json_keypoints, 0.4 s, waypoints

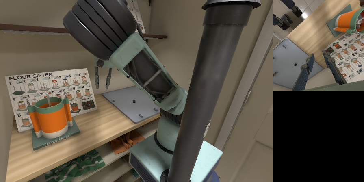R 448 100 240, 28 0 -96, 39 91 11, 37. Base. Camera -167 374 499, 70 -59 -40, -63 -78 6
{"arm": {"points": [414.0, 99.8, 355.1, 436.6, 73.6, 236.7, 459.0, 125.7, 243.2]}, "base": [0.0, 0.0, 0.000]}

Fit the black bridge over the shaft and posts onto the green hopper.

{"arm": {"points": [396.3, -36.6, 321.1, 401.8, -58.7, 199.9, 439.3, -16.4, 207.3]}, "base": [-0.1, -0.1, 0.000]}
